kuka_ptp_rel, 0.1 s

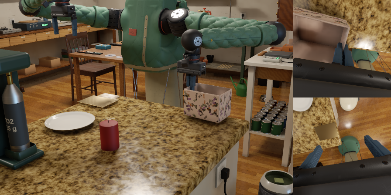R joints 103 27 -82 98 -77 102 -107, 740 6 334, 0 0 -100, 0 -100 0, 110. L joints 56 86 -54 114 88 -92 24, 611 585 109, 0 0 -100, -7 -100 0, 3. Torso joints 693. Camera 1833 1197 533, -78 -54 -32, -56 83 -3

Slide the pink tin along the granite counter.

L: PTP_REL {A1 0.18, A2 -1.42, A3 0.27, A4 0.73, A5 -0.26, A6 -0.86, A7 2.58}
L: GRIP(0.0)
